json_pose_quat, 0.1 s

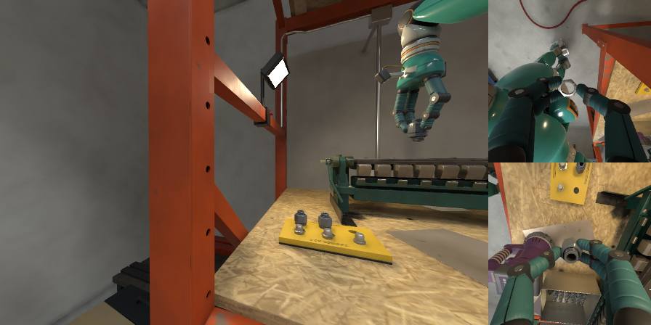R 579 -389 1186, 0 0 -100, 99 -16 0, 21, tips 0 -20 145, 12 18 146, -12 19 146. L 253 180 1208, -9 -19 -98, 88 -47 1, 19, tips 0 18 145, 12 -19 147, -12 -18 146. Base. Camera 199 1 1105, 100 1 -1, 1 -100 0
{"right": {"position": [0.579, -0.389, 1.186], "rotation": [0.001, 0.763, 0.646, -0.001], "gripper": 0.021, "thumb": [0.000, -0.020, 0.145], "index": [0.012, 0.018, 0.146], "middle": [-0.012, 0.019, 0.146]}, "left": {"position": [0.253, 0.180, 1.208], "rotation": [0.059, 0.852, 0.513, -0.088], "gripper": 0.019, "thumb": [0.000, 0.018, 0.145], "index": [0.012, -0.019, 0.147], "middle": [-0.012, -0.018, 0.146]}, "base": [0.000, 0.000, 0.000]}

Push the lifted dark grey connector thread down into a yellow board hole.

{"right": {"position": [0.579, -0.389, 1.187], "gripper": 0.006, "thumb": [0.000, 0.005, 0.134], "index": [0.012, -0.002, 0.139], "middle": [-0.012, -0.004, 0.136]}, "left": {"gripper": 0.004, "thumb": [0.000, 0.013, 0.143], "index": [0.012, -0.013, 0.145], "middle": [-0.012, -0.017, 0.146]}, "base": [0.002, 0.025, 0.008]}
